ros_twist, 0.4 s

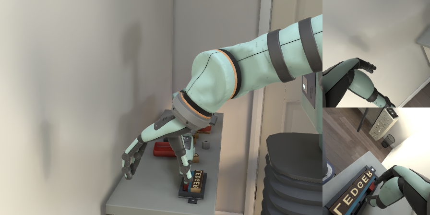R 397 77 47, 0 -26 -97, 0 97 -26, 18, tips 13 20 104, 12 65 107, 6 36 62. L 402 448 233, 0 0 -100, -100 0 0, 81, tips 13 10 103, 18 -89 104, 3 -90 105. Base. Camera 290 988 513, 19 -94 -28, -98 -20 0

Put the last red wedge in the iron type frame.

right_twist: {linear: {x: -0.004, y: 0.002, z: 0.123}, angular: {x: 0.03, y: 0.00, z: 0.00}}
right_gripper: {position: 0.016}
right_thumb: {thumb_x: 0.000, thumb_y: 0.000, thumb_z: 0.000}
right_index: {index_x: 0.005, index_y: -0.036, index_z: -0.003}
right_middle: {middle_x: 0.000, middle_y: 0.000, middle_z: 0.000}
left_twist: {linear: {x: -0.002, y: 0.002, z: 0.000}, angular: {x: -0.01, y: 0.00, z: 0.00}}
left_gripper: {position: 0.081}
left_thumb: {thumb_x: 0.000, thumb_y: 0.000, thumb_z: 0.000}
left_index: {index_x: 0.000, index_y: 0.000, index_z: 0.000}
left_middle: {middle_x: 0.000, middle_y: 0.000, middle_z: 0.000}
cmd_vel: {linear: {x: 0.000, y: 0.000}, angular: {z: 0.000}}
